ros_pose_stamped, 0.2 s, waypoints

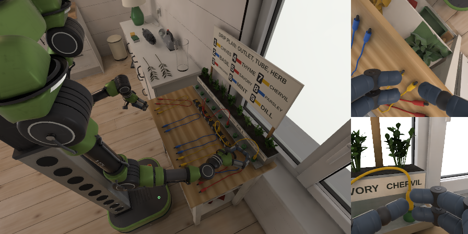R 655 -300 835, 94 -33 -3, -33 -94 9, 1, tips 0 -9 130, 12 9 131, -12 9 130. L 270 225 843, 44 -21 -87, -53 73 -44, 18, tips 0 18 129, 12 -17 131, -12 -17 131. Base. Camera 249 -542 1608, 18 62 -77, 92 -37 -9
right_pose: {position: {x: 0.6547, y: -0.2996, z: 0.8353}, orientation: {x: 0.711, y: -0.086, z: 0.682, w: 0.149}}
right_gripper: {position: 0.0012}
right_thumb: {thumb_x: 0.0000, thumb_y: -0.0093, thumb_z: 0.1297}
right_index: {index_x: 0.0115, index_y: 0.0089, index_z: 0.1306}
right_middle: {middle_x: -0.0115, middle_y: 0.0092, middle_z: 0.1305}
left_pose: {position: {x: 0.2699, y: 0.2247, z: 0.8429}, orientation: {x: -0.324, y: 0.912, z: -0.180, w: 0.179}}
left_gripper: {position: 0.0183}
left_thumb: {thumb_x: 0.0000, thumb_y: 0.0183, thumb_z: 0.1294}
left_index: {index_x: 0.0115, index_y: -0.0170, index_z: 0.1309}
left_middle: {middle_x: -0.0115, middle_y: -0.0172, middle_z: 0.1311}
base: {forward: 0.0000, left: 0.0000, turn_left: 0.000}

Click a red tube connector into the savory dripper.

right_pose: {position: {x: 0.6331, y: -0.2914, z: 0.8678}, orientation: {x: 0.741, y: -0.079, z: 0.659, w: 0.104}}
right_gripper: {position: 0.0000}
right_thumb: {thumb_x: 0.0000, thumb_y: -0.0058, thumb_z: 0.1297}
right_index: {index_x: 0.0115, index_y: 0.0039, index_z: 0.1306}
right_middle: {middle_x: -0.0115, middle_y: 0.0042, middle_z: 0.1305}
left_pose: {position: {x: 0.2699, y: 0.2245, z: 0.8428}, orientation: {x: -0.324, y: 0.911, z: -0.180, w: 0.179}}
left_gripper: {position: 0.0187}
left_thumb: {thumb_x: 0.0000, thumb_y: 0.0184, thumb_z: 0.1299}
left_index: {index_x: 0.0115, index_y: -0.0174, index_z: 0.1310}
left_middle: {middle_x: -0.0115, middle_y: -0.0179, middle_z: 0.1313}
base: {forward: 0.0000, left: 0.0001, turn_left: 0.000}
